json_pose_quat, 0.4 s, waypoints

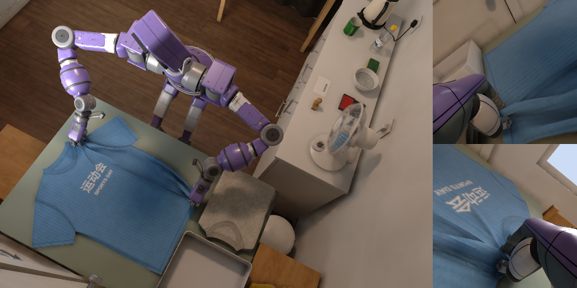R 468 -282 816, 2 0 -100, 100 -1 2, 0, tips 18 41 122, 23 56 126, 5 56 125, -13 51 122. L 469 312 816, 2 0 -100, -100 0 -2, 1, tips 15 -42 122, 16 -58 125, 4 -58 125, -13 -53 122. Base. Camera 916 343 2426, -42 -3 -91, -41 90 16
{"right": {"position": [0.468, -0.282, 0.816], "rotation": [0.006, 0.709, 0.705, 0.005], "gripper": 0.000, "thumb": [0.018, 0.041, 0.122], "index": [0.023, 0.056, 0.126], "middle": [0.005, 0.056, 0.125], "ring": [-0.013, 0.051, 0.122]}, "left": {"position": [0.469, 0.312, 0.816], "rotation": [0.004, -0.706, 0.708, -0.007], "gripper": 0.001, "thumb": [0.015, -0.042, 0.122], "index": [0.016, -0.058, 0.125], "middle": [0.004, -0.058, 0.125], "ring": [-0.013, -0.053, 0.122]}, "base": [0.000, 0.000, 0.000]}

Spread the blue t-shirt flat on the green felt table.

{"right": {"position": [0.474, -0.281, 0.839], "rotation": [0.008, 0.709, 0.705, 0.008], "thumb": [0.019, 0.070, 0.108], "index": [0.019, 0.034, 0.116], "middle": [0.005, 0.047, 0.120], "ring": [-0.013, 0.049, 0.122]}, "left": {"position": [0.476, 0.314, 0.838], "rotation": [0.008, -0.707, 0.707, -0.009], "thumb": [0.019, -0.068, 0.108], "index": [0.020, -0.037, 0.116], "middle": [0.005, -0.049, 0.121]}}
